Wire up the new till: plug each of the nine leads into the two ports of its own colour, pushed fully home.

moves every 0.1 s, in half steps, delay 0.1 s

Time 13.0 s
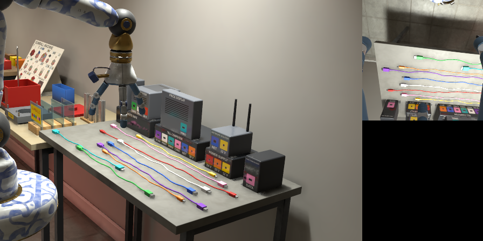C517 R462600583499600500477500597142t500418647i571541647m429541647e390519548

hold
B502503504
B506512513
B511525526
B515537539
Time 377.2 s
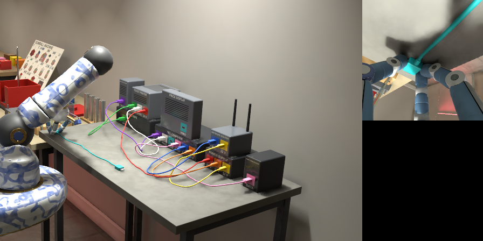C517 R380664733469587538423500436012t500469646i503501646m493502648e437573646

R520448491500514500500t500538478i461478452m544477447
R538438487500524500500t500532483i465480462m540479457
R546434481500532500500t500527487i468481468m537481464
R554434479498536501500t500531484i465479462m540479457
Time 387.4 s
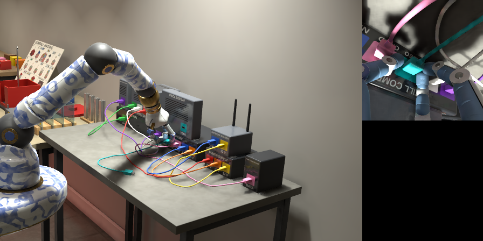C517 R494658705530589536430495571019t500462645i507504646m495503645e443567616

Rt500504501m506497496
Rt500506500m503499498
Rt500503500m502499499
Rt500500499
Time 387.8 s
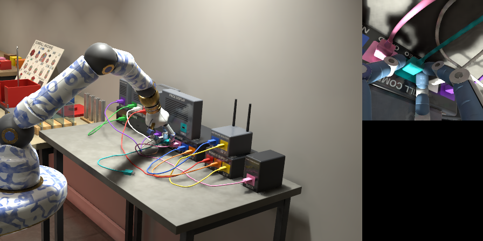C517 R494658705530589536430495571016t500466645i507504646m495503645e443567616

Rt500498500m503499499
Rm504498498
Rm506498497
R499498498m507497496
R493488492m504498498
R481472483t500498500m502499499
R467456473t500497501
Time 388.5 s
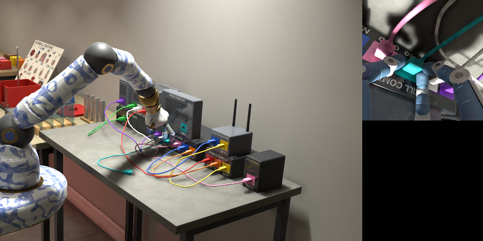C517 R493656704530589536430495571017t500465646i508504646m495502645e441564614

R454448465498502501500t500496501m501500499
R445454453498512501500
R442464444500522500500e422442477
R449480446500528500500t500499500
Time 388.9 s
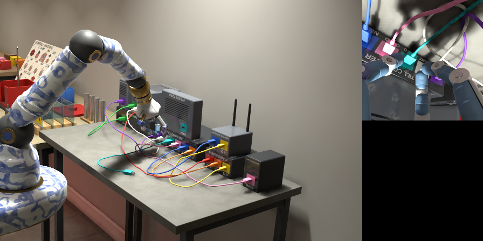C517 R483646695532588534434495575019t500461647i507503646m494502645e427552608

R461496450498534501500
R470506451498536501500
R476508451497536499500
R480510450497536499500
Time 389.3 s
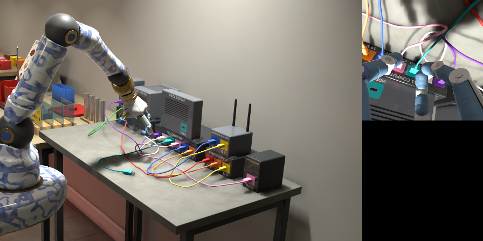C517 R475645684540588524455496589020t500461647i507503646m494502644e412544611

R483510451499536498500
R484510448500536500500
R484510448498538501500
R486510450497538499500
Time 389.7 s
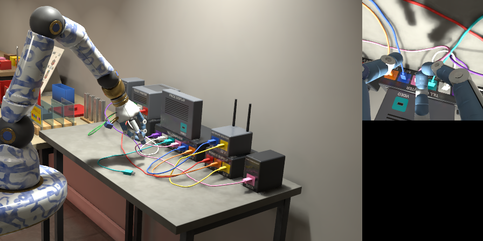C517 R471647673546588512481496598020t500461647i507503646m494502644e403542613

R488512449497536499500
R490512446498536501500
R488512447498536501500
R488512449497536499500
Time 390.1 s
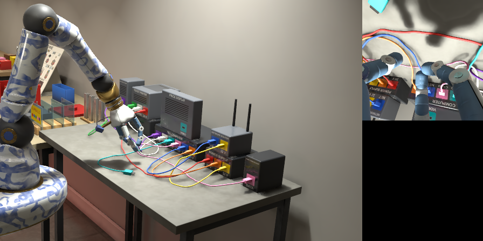C517 R469650661547588497509498600020t500461647i507503646m494502644e399541614

R488512449497536499500
R488512449498536501500
R487514452500536500500
R487516458500532500500
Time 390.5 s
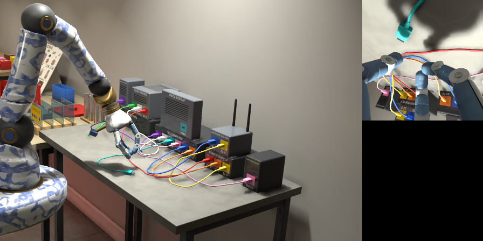C517 R466652649545588484536499593020t500461647i507503646m494502644e399541614

R490520465498526501500
R494526477498516501500
R497530491500508500500
R497520497
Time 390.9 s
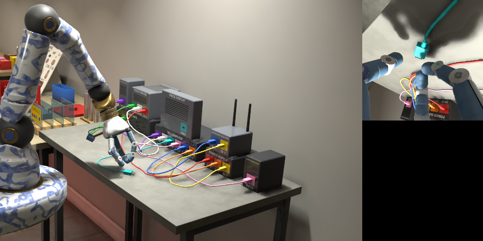C517 R464658642542588476551500586020t500461647i507503646m494502644e404542614

hold
R500500500
hold
R501500502500498500500
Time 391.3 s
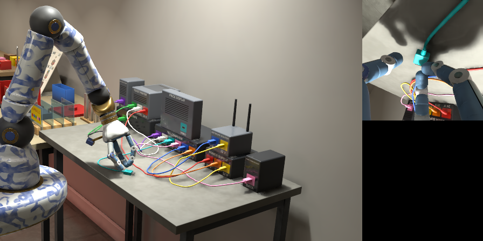C517 R464659642542588475551500586020t500461647i507503646m494502644e405542615

R499502504498488501500
R498504507498478501500
R499504509500476500500
R499504509500474500500
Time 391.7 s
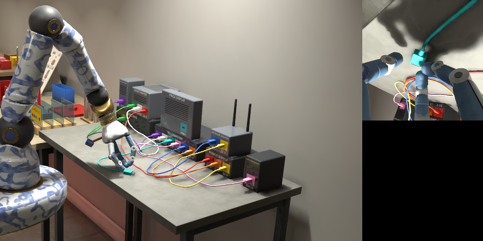C517 R464660644544588480540500592020t500461647i507503646m494502644e403542614

R500506506500478500500
R501508504
R501510502500498500500
R500510500
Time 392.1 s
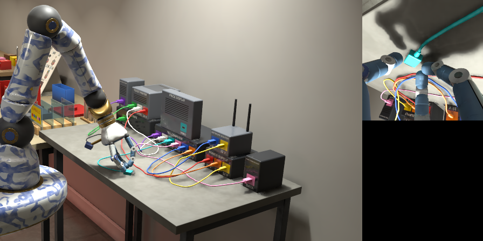C517 R464662645546588485531500595020t500461647i507503646m494502644e404542614

R500510500
R500508500
R500506500
R500506500
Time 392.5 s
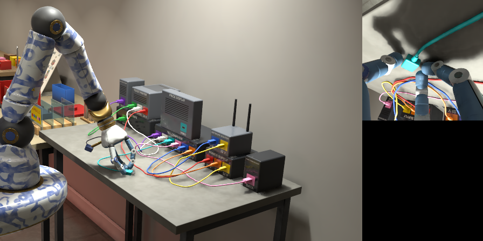C517 R464664645546587485531500595020t500461647i507503646m494502644e406543615

R500506500
R500506500
R501506497i496500498
R500500500i495499498
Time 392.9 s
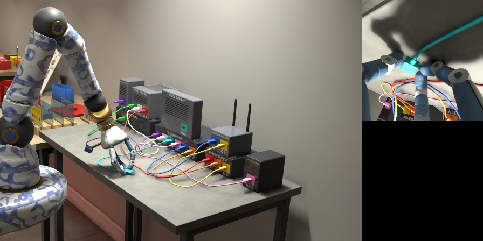C517 R464665645546587485531500595019t500461646i506503645m493502645e407543615

R500498500i494499497
Ri496499498
Ri498499499
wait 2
R502502499t500504500i499500502m501501502
R504504499t500505500i498500502m502501502
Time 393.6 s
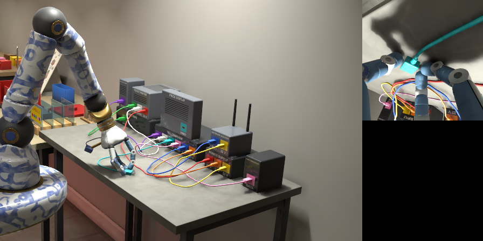C517 R464664645546587485531500595019t500461647i506502645m493502645e407543615

Rt500505500m503500501
R502506499t500505500i499500501m505499500
Rt500505500
R502506499t500505500
